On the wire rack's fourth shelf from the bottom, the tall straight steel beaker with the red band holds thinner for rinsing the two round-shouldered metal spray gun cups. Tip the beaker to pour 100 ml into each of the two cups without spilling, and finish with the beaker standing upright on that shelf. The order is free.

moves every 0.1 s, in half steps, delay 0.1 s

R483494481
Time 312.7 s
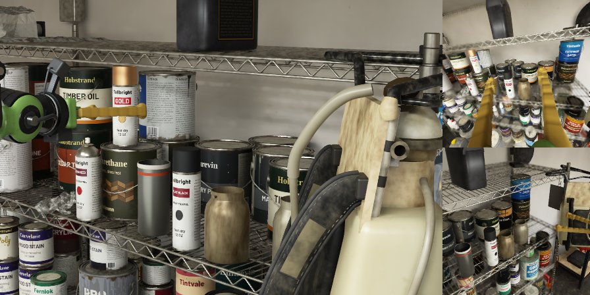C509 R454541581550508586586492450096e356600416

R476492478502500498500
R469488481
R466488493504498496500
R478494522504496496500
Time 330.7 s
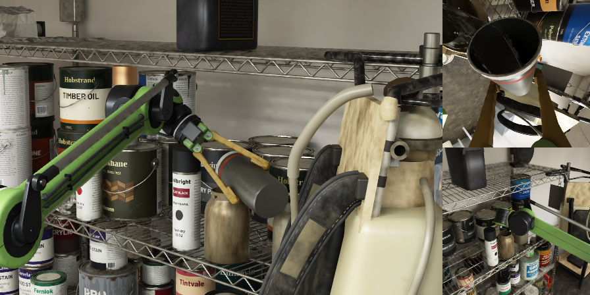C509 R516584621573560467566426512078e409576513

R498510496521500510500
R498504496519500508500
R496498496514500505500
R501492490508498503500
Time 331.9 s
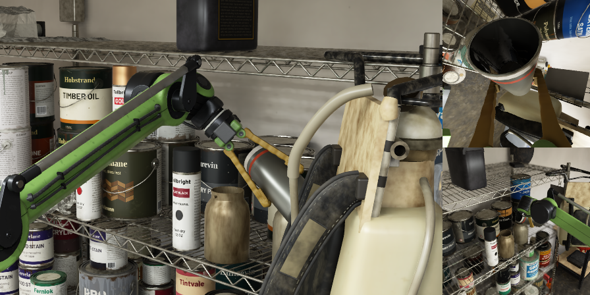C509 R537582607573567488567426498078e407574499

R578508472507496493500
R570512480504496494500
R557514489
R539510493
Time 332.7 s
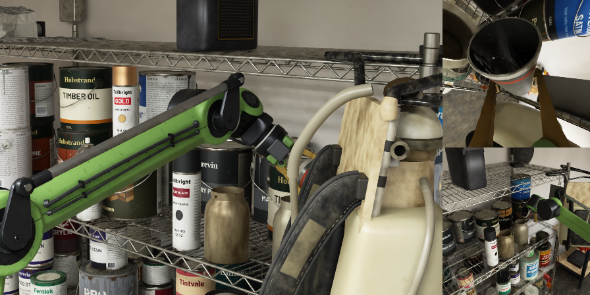C509 R559587602576564494564423498078e411574500

hold
hold
hold
hold
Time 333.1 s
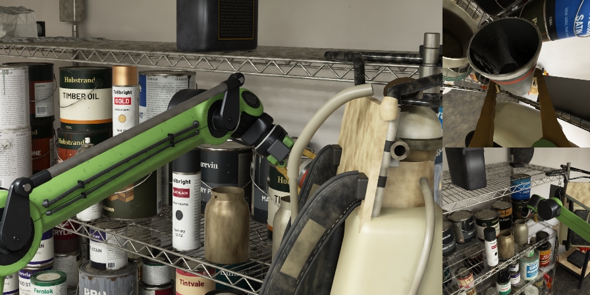C509 R559587603576564494564423498078e411574500

R496492498494500496500
R494488496491502493500
R490488495489502491500
R489488493487500489500
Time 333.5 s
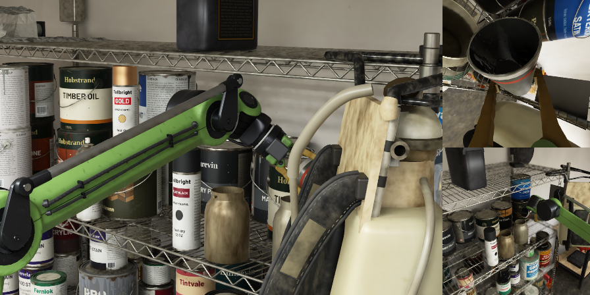C509 R558586602578561491562421501078e411574501

R487488493485500489500
R484488495483500489500
R488488497485500489500
R490488497487500491500
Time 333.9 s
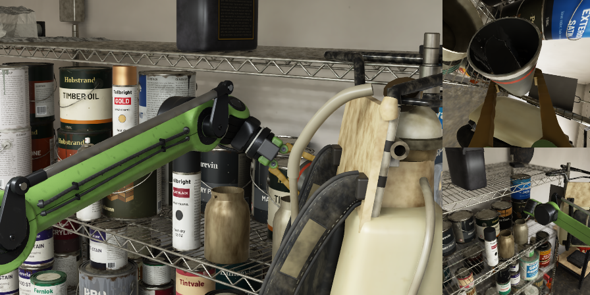C509 R556584602584553484554417511078e409574500

R492488499491500493500
R496490500493500493500
R498492498494500496500
R496494498496500496500
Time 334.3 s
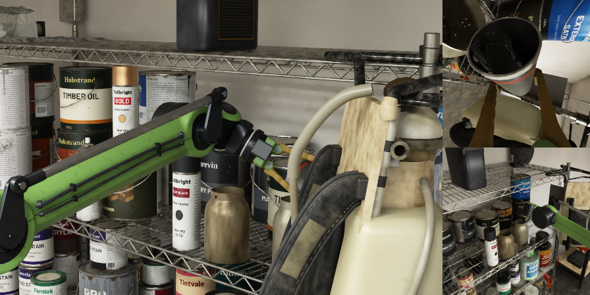C509 R555583602586547480550415517078e409574500

R496492498496500498500
R496492498496500498500
R496492500496500498500
R496492500496500496500
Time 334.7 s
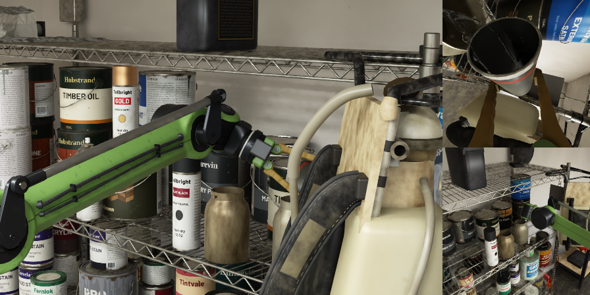C509 R555582602587545479548415520078e409574500

R496492500496500496500
R496492498
R496492498496500498500
R496492498
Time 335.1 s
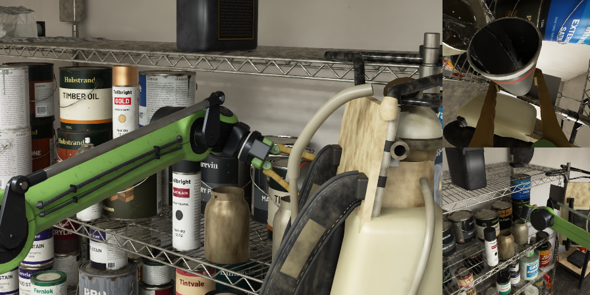C509 R555581602588542478547414522078e409574501

R496492500496500498500
R496490498496500496500
R496492498496500496500
R496492498
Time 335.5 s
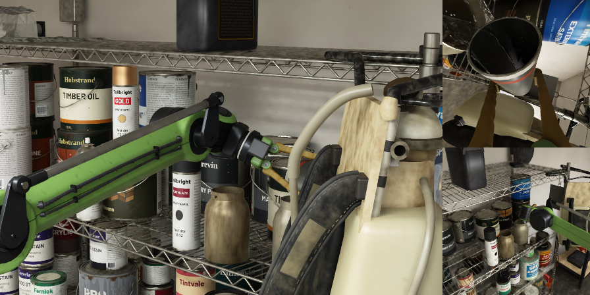C509 R555581602589539477545414524078e409574501

R496496498502500500500
R498502496508500505500
R498506494513500509500
R501510492517500511500
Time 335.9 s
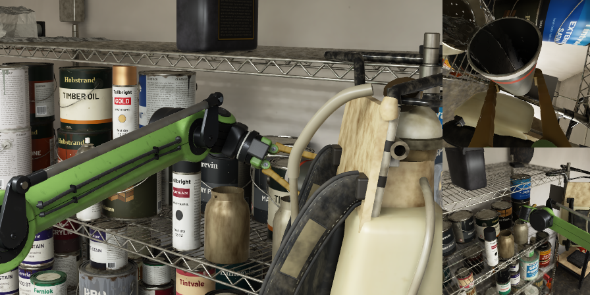C509 R555581602588542478547414522078e409574500

R500512494519500514500
R498510494521500514500
R498502494517500511500
R496498496511500507500
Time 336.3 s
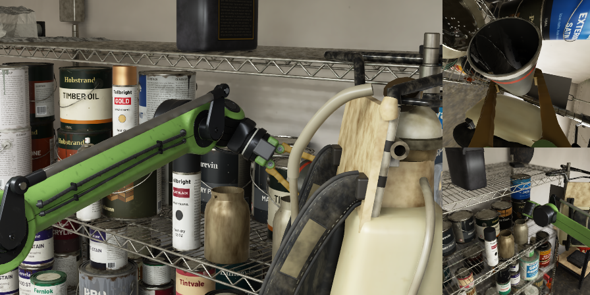C509 R556584601583554485555417509078e409574499

R496496498
hold
hold
hold
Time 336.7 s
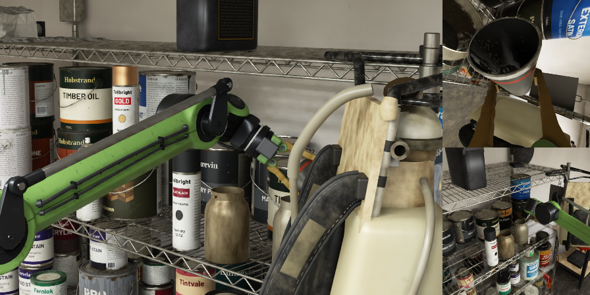C509 R556584601582556487557418507078e409574499

hold
R492494497502500500500
R486492499504500502500
R474488500508500503500
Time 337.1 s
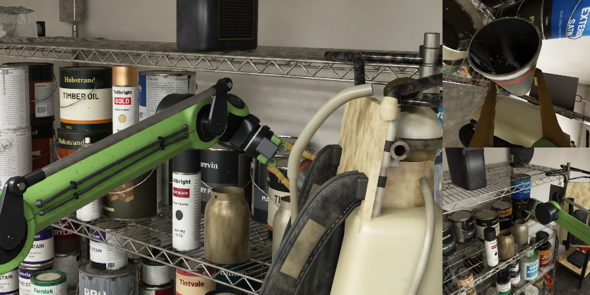C509 R555584601581557487558419506078e409574499

R466486501512500503500
R454482502514500505500
R443482505517502507500
R433484511521502508500
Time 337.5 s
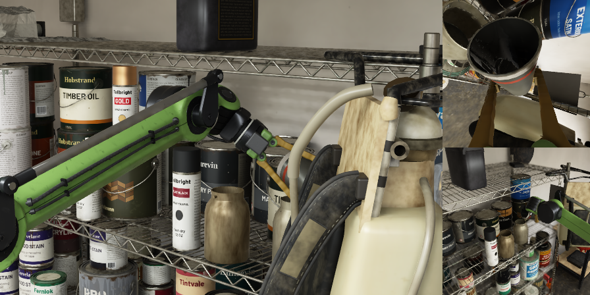C509 R547581602579561492561421498078e405573495

R425486512523502508500
R416490517523502510500
R412494523525502512500
R412498527525504514500
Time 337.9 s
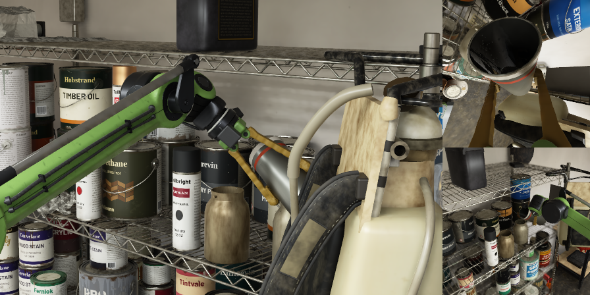C509 R528580606573568504567428482078e399572488

R410502527525504514500
R409506529523504514500
R409508531523502512500
R409510535523502512500
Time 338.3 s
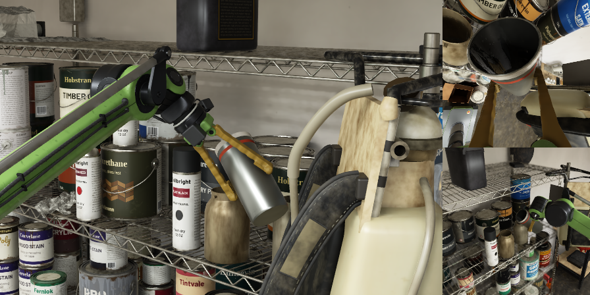C509 R511581612567573512573438469078e395572481

R411512537521504512500
R413514539519504512500
R414516541519502514500
R416516541519502512500
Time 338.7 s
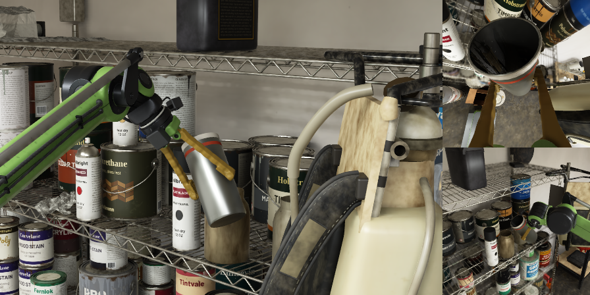C509 R492585620561576522576450459078e393572477

R418518546517502511500
R420518552517502511500
R423518554515504511500
R425518556515504511500
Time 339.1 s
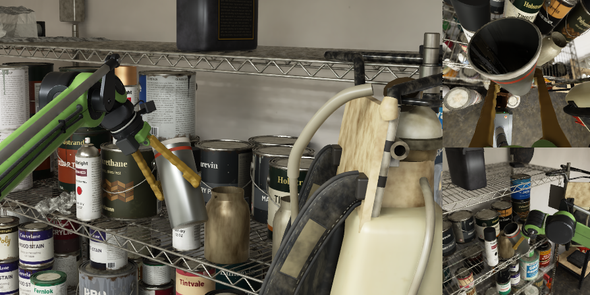C509 R475589630555577531579463451078e394573476

R427518562513502509500
R433518565513502509500
R440520569513504509500
R448520574513504509500
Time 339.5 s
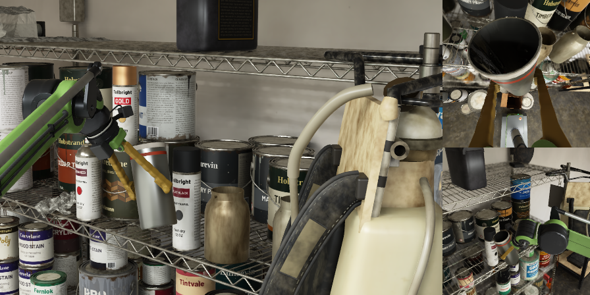C509 R459593644551578537580474445078e396572481

R454518577513504509500
R464518577511502509500
R476518578511502507500
R488518579511504507500
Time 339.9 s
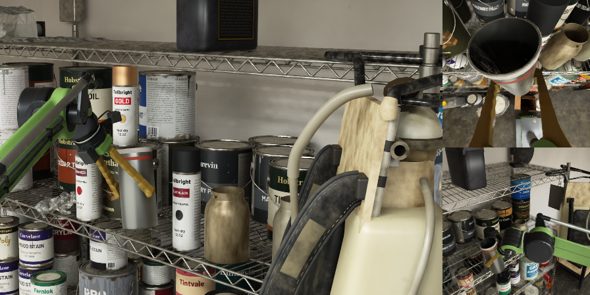C509 R450599663547578543579485441078e397573493

R496516576511504507500
R504514571510502505500
R511512563510502503500
R513512557510502503500
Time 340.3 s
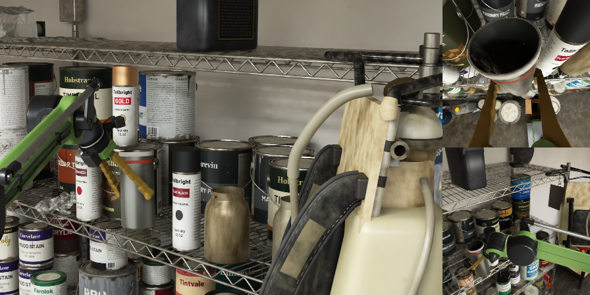C509 R451603678544577546578492438078e399574506

R516512553508502503500
R516512547506502502500
R513512541506502500500
R511510533506500500500
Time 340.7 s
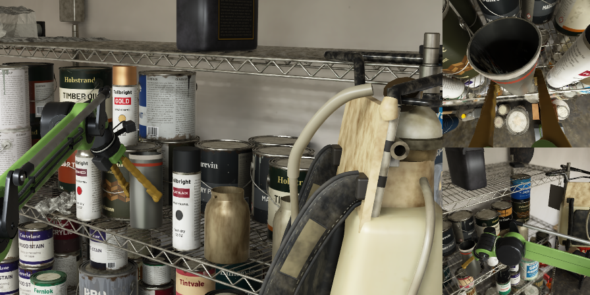C509 R455607691544575550577497436078e401577516

R510510527506500500500
R511510519
R505510512502502500500
R502508506
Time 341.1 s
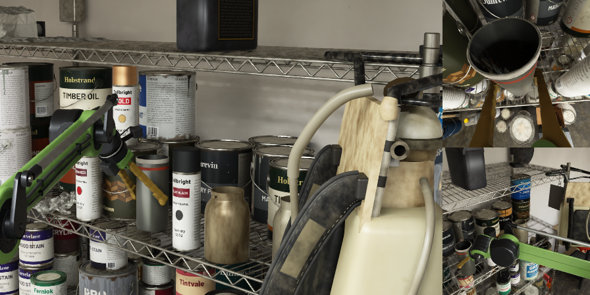C509 R457610696543574551577499436078e402578520

R498506502
R498504498
R496500496
R496498498
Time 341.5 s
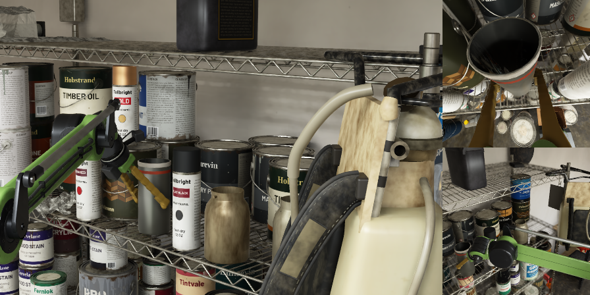C509 R458612697543574551576500435078e402578520

hold
hold
R496496496
hold
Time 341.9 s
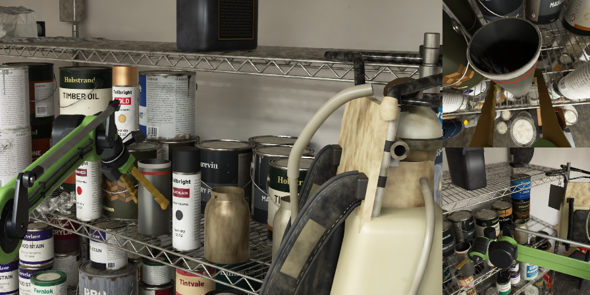C509 R458612697543574551576500435078e402578520

hold
R496498498
R496500498
hold
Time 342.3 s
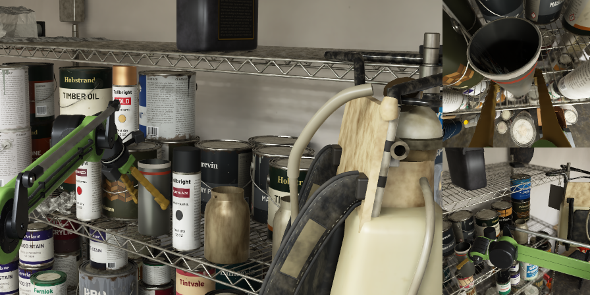C509 R458613697543574551576500435078e402578520

hold
R498498498500500500514
hold
hold
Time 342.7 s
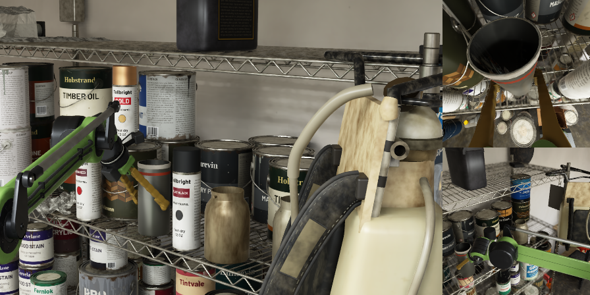C509 R458613697543574552576500436080e402578520

hold
R496498498
hold
R494496496500500500504
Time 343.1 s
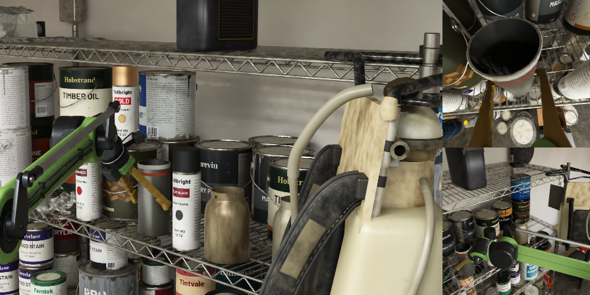C509 R458613697543574552576500436092e402578520

R491492491
R485484485
R478478476
R470474468
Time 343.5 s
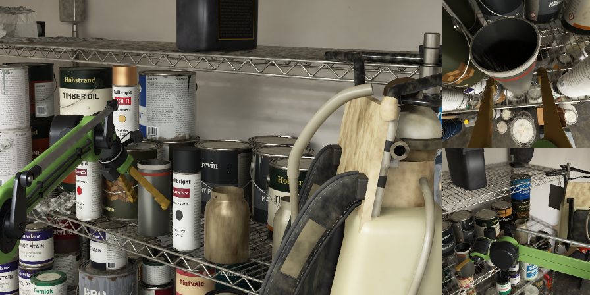C509 R456611695543574551576500435096e401577517

R463470459
R456468452
R450468446
R447470440
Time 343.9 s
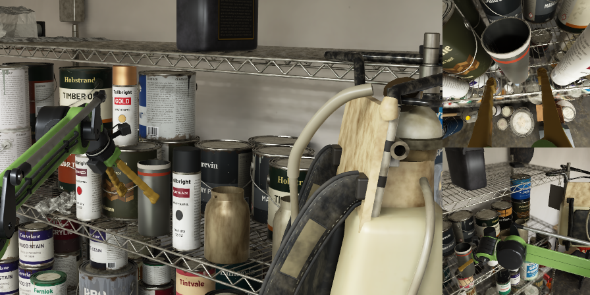C509 R447604684543574552576500436096e399575506

R443470437
R441472437
R441474437
R443478437
